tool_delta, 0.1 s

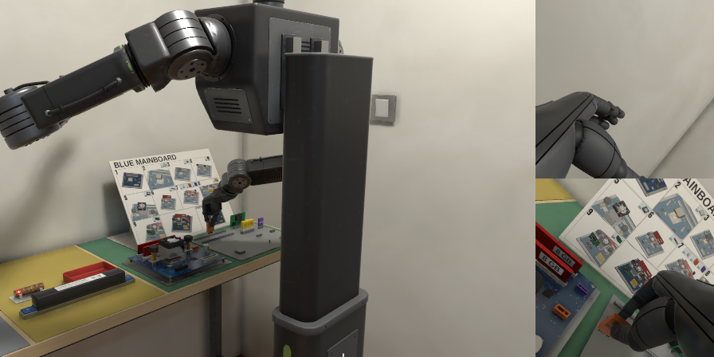R -168 440 1412, -6 100 5, -74 -8 67, 0, tips 12 33 104, 14 48 105, 6 38 53, -8 34 48, -18 34 44. L -446 24 1315, 74 -17 65, 67 27 -69, 81, tips 13 10 103, 18 -89 104, 3 -89 105, -11 -90 102, -24 -88 86. Base. Camera 1330, 0 21 98, 100 -2 0

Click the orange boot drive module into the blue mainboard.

R550504512500500500501t501511496i501490496m500500500r500500500l500500500 L500500499 B500500500
